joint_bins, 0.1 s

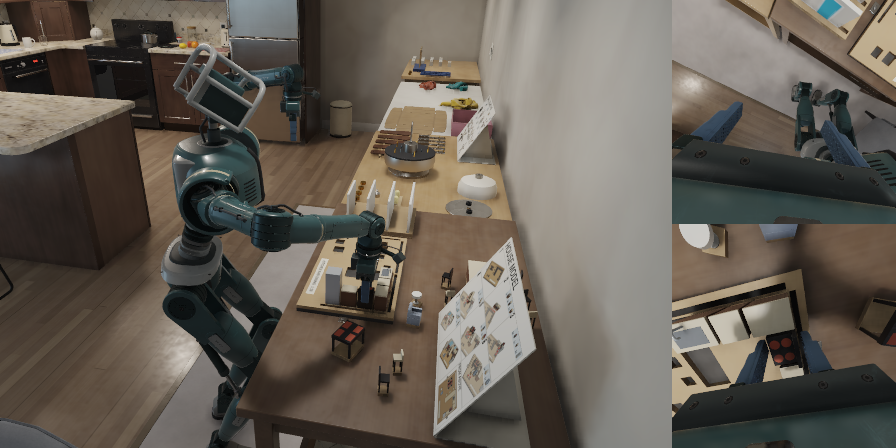R joints 111 57 -122 101 -81 75 54, 459 -315 65, -1 -1 -100, -26 -97 1, 46. L joints 19 119 18 123 -45 103 -142, 255 330 322, 0 0 -100, 0 -100 0, 110. Torso joints 370. Base. Camera 298 -1438 855, 6 89 -46, 100 -6 1

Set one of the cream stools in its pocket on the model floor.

137 127 127 127 134 134 127 107 128 128 128 128 128 128 128 255 128 128 128 128
